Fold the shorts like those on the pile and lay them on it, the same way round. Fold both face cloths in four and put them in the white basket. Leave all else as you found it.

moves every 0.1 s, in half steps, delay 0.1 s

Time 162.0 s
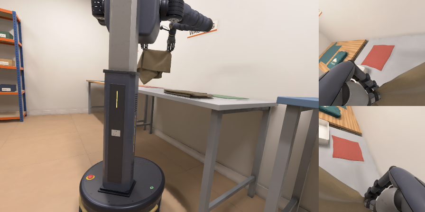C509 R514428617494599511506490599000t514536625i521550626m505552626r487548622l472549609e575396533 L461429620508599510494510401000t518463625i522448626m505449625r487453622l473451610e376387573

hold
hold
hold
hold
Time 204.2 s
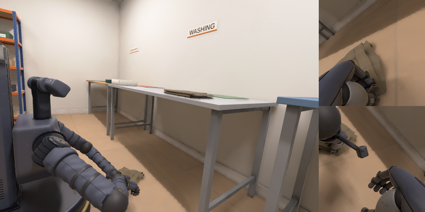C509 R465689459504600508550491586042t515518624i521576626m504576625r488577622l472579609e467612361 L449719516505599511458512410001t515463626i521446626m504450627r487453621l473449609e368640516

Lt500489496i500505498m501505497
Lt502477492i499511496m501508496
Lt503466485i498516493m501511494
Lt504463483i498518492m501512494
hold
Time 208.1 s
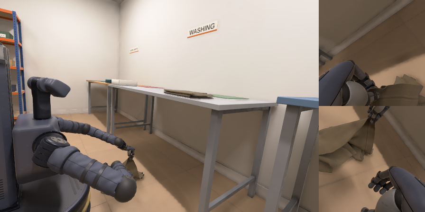C509 R451681474500600500535500594042t515518624i521576626m504576625r488577622l472579609e472611378 L450676555509599511436514424000t515462626i518447626m505450627r487453621l472451609e352613547

R490494508506492499500 L478446526503504497500
R486492509506490499500 L472432533503506497500
R486494509506490499500 L472434533502506499500e459460525
R485492511507490497500 L472434533502504499500
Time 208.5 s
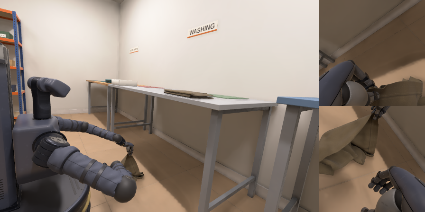C509 R449680476501600504529496596042t515518624i521576626m504576625r488577622l472579609e472611378 L445665560511599512434516426000t515462626i518447626m505450627r487453621l472451609e343607552

R486492509509490498500 L470434530502504499500
R488492509508492500500 L470436530502504499500
R488494509506492499500 L472436533502506499500
R488494509506490499500 L472434533503506497500
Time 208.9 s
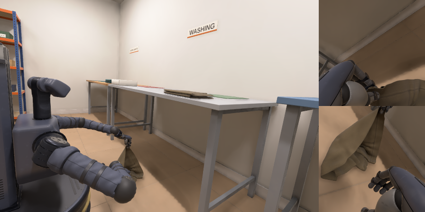C509 R446679478501600509523491597042t515518624i521576626m504576625r488577622l472579609e472611378 L439651567513598514432519429000t515462626i518447626m505450627r487453621l472451609e335600556

R488494509506490499500 L470438532503504497500e457466510
R488492509507492497500 L464462541500506498500e453472508
R488492509509492498500 L455486551500508500500e448482504
R488494509508490500500 L450500556500508500500
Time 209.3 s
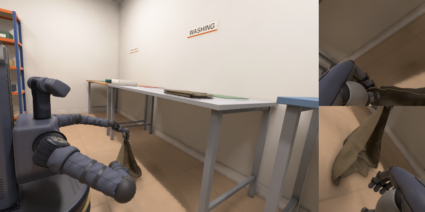C509 R444677480502599514516486598042t515518624i521576626m504576625r488577622l472579609e472612378 L432641575515598515429521432000t515462626i518447626m505450627r487453621l472451609e324595557

R488494509506490499500 L450498556500510500500
R486492509506492499500 L450498556500510500500
R486492509506492499500 L450498556500510500500
R488494509506490499500 L451500554500510500500
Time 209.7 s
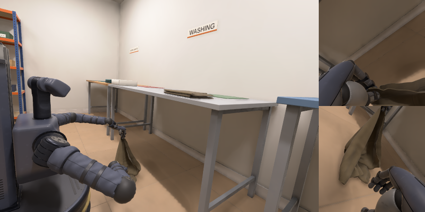C509 R441675482501598519509481598042t515518624i521576626m504576625r488577622l472579609e471612379 L421641588516598513425521437000t516462626i518447626m505450627r487453621l472451609e313593557

R488494509507490497500 L448498556500508500500
R488492509509490498500 L449498554500508500500
R488494507506492499500 L453498551500508500500
R493496504504496501500 L472498533500506500500
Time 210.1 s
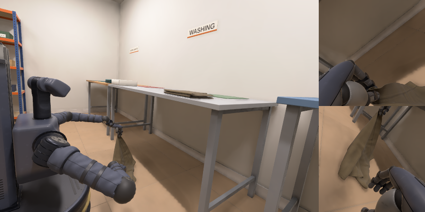C509 R438674485501597525501475597042t515518624i521576626m504576625r488577622l472579609e471613379 L410641599517598512421521443000t516462626i518447626m505450627r487453621l472451609e305591556

R498498501502498500500
hold
L500498500
hold
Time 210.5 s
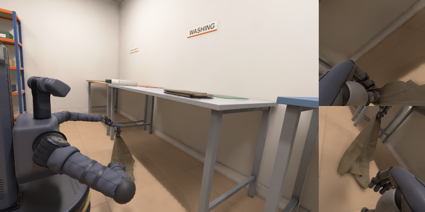C509 R437674485500597526500474597042t515518624i521576626m504576625r488577622l472579609e471613379 L408641602517598512420521444000t516462626i518447626m505450627r487453621l472451609e305591556

hold
hold
hold
hold
